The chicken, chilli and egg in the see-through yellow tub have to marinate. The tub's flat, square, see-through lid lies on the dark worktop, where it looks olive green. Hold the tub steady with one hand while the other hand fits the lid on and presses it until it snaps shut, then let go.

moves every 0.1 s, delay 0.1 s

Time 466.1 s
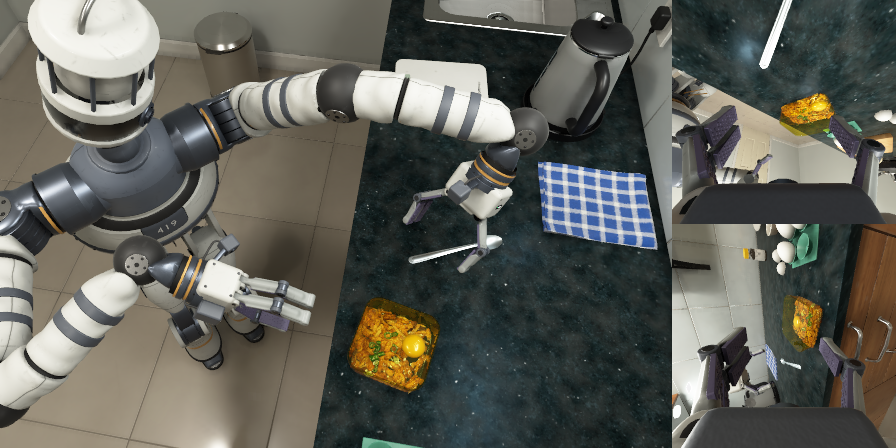C559 R481676315589542480459591509090e381675286 L541683351458584466563500422110e501637391

hold
hold
hold
hold
hold
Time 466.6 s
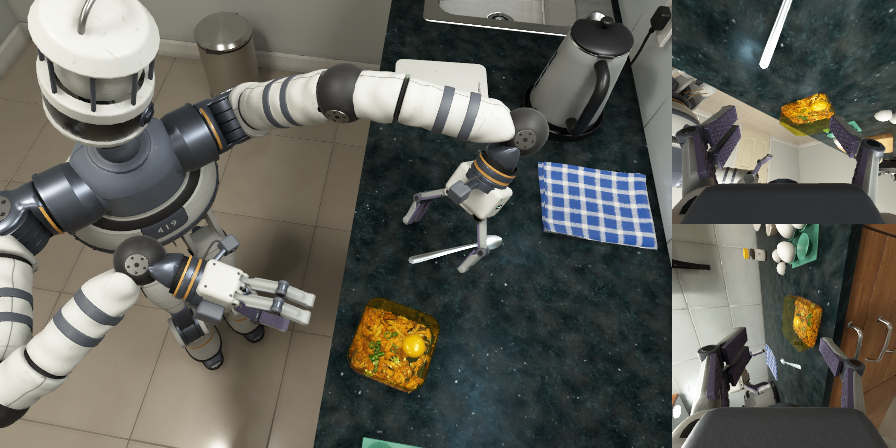C559 R481676315589542480459591509090e381675286 L541683351458584466563500422110e501637391

hold
hold
hold
hold
hold
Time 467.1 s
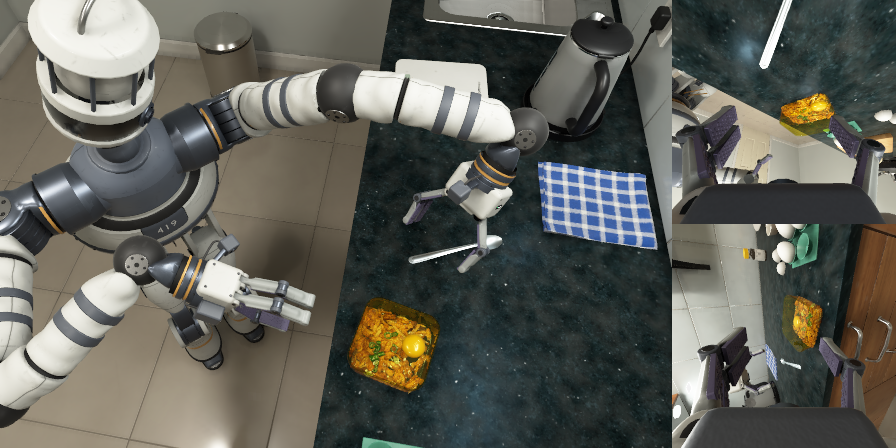C559 R481676315589542480459591509090e381675286 L541683351458584466563500422110e501637391

hold
hold
hold
hold
hold
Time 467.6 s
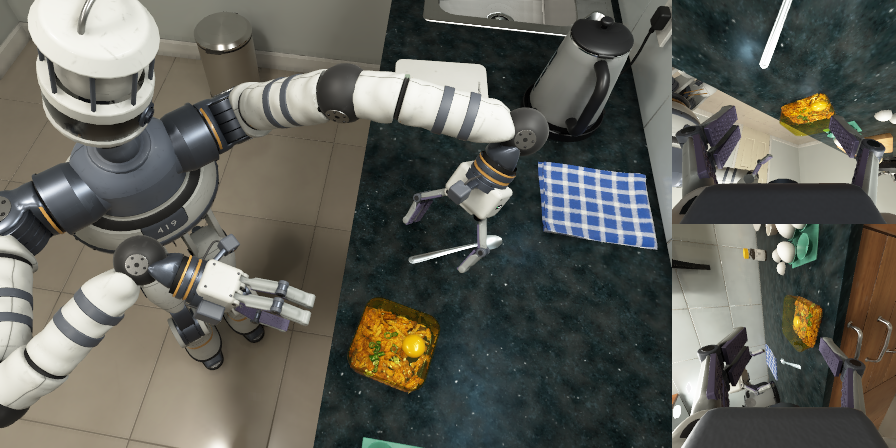C559 R481676315589542480459591509090e381675286 L541683351458584466563500422110e501637391

hold
hold
hold
hold
hold
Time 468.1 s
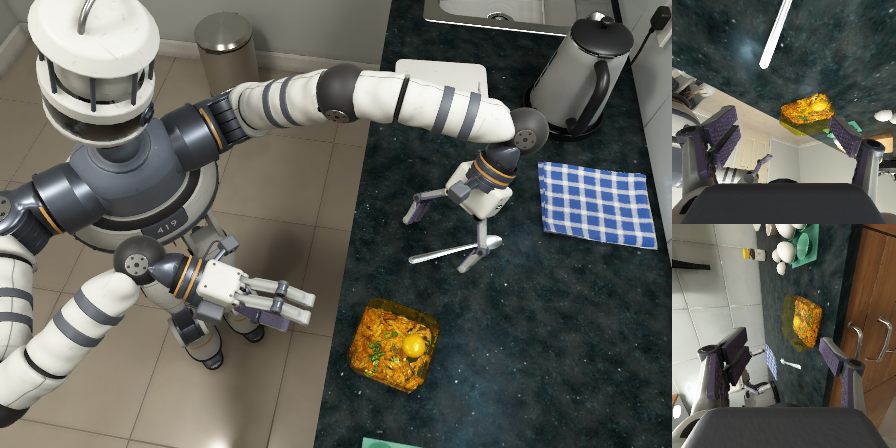C559 R481676315589542480459591509090e381675286 L541683351458584466563500422110e501637391

hold
hold
hold
hold
hold
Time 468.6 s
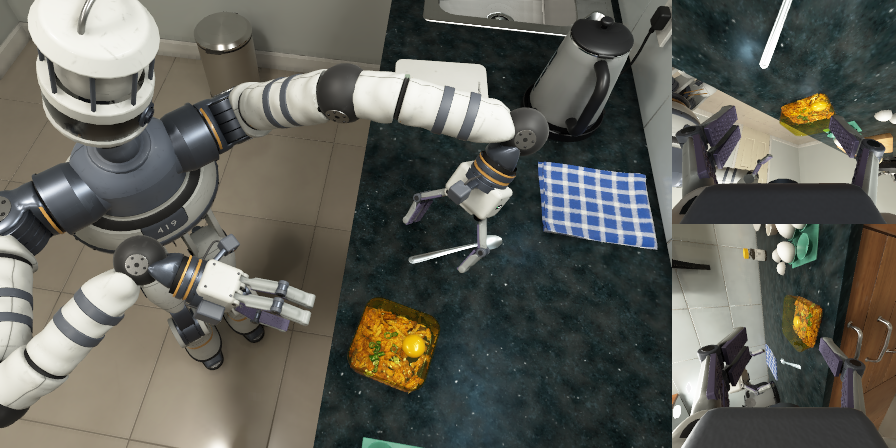C559 R481676315589542480459591509090e381675286 L541683351458584466563500422110e501637391

hold
hold
hold
hold
hold
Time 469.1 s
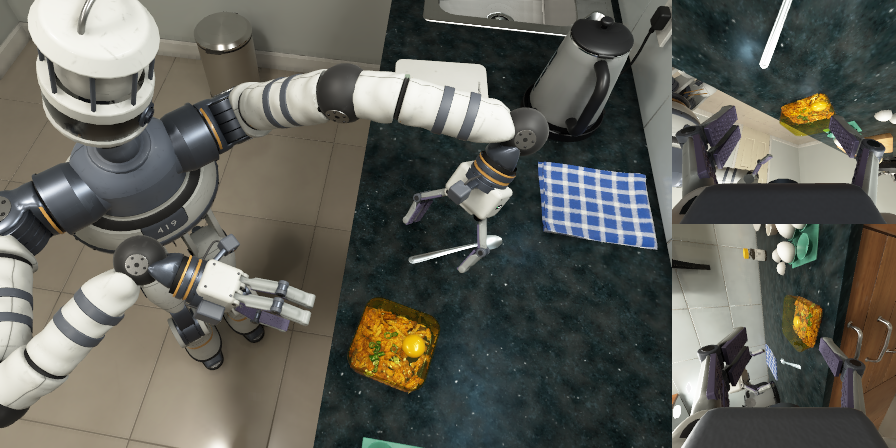C559 R481676315589542480459591509090e381675286 L541683351458584466563500422110e501637391

hold
hold
hold
hold
hold
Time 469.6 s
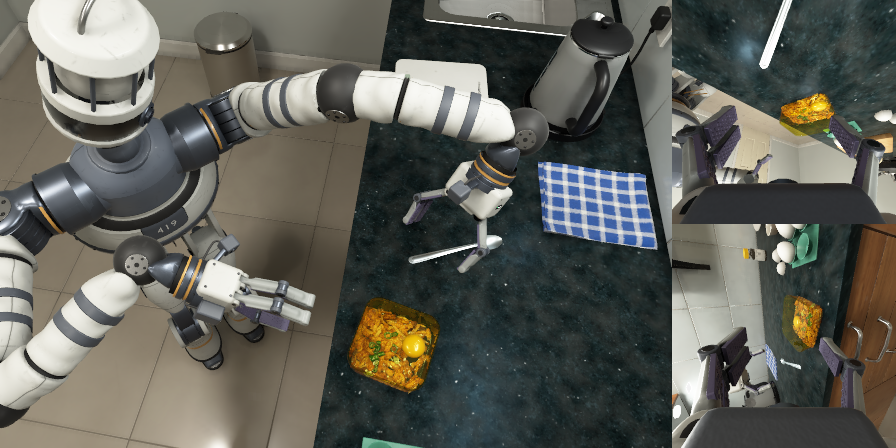C559 R481676315589542480459591509090e381675286 L541683351458584466563500422110e501637391

done
